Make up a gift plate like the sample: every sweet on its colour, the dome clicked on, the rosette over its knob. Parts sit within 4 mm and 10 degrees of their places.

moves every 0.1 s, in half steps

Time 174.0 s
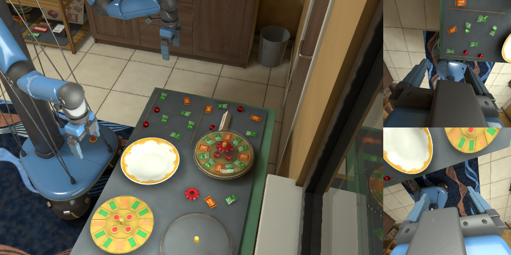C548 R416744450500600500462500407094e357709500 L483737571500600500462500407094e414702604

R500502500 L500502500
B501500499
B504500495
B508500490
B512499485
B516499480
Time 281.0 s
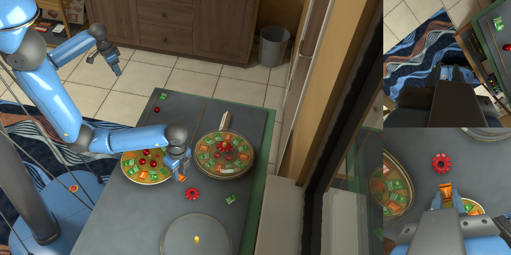C548 R489783448501600500435500424026e412734449 L419774584519598510551499414030e340735541

R392484565500472502500
R392484565500472502500
R392486565502472502500
R392490563502472502500
R392498563500470502500
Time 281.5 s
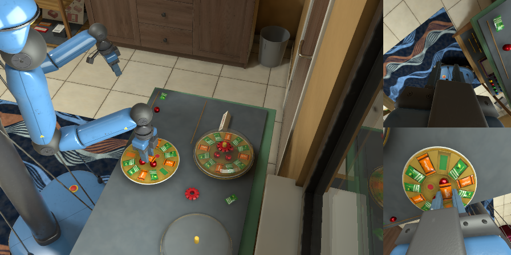C548 R460778466501600500457500410026e386735447 L419774584519598510551499414030e340735541

R396510563500472502500
R412524553502476500500
R433532538502482500500
R463524521
hold
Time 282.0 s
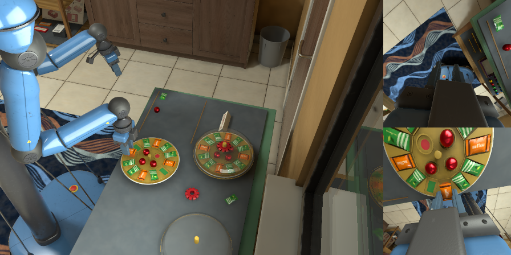C548 R443783476501600500472500404026e373732436 L419774584519598510551499414030e340735541

hold
hold
hold
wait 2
R500514502500498500500
R500524502
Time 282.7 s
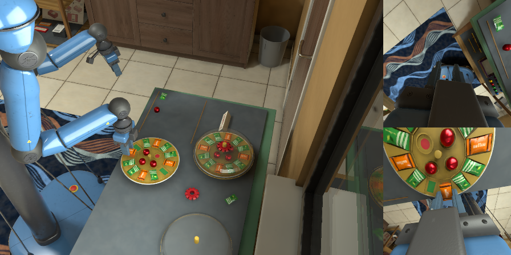C548 R443783476501600500472500404026e373732436 L419774584519598510551499414030e340735541

R500524502
R500518502
R500512500
R498508500500500500505
R498506500
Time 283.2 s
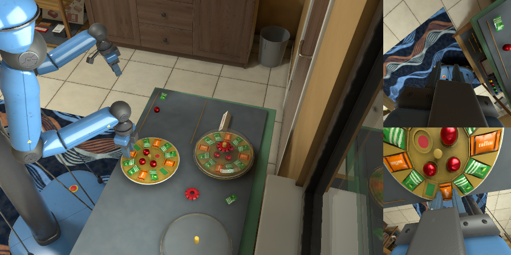C548 R443788476500600500473500404026e373732436 L419774584519598510551499414030e340735541

hold
hold
hold
hold
R500472500
R502440508500496500503
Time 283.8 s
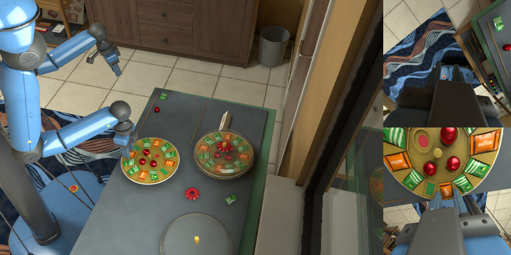C548 R443786476500600500473500404031e373732436 L419774584519598510551499414030e340735541

R515430550504476498500
R531438595508454498500
R537460615508446498500
R537486615506446496500
R535506613508446494500
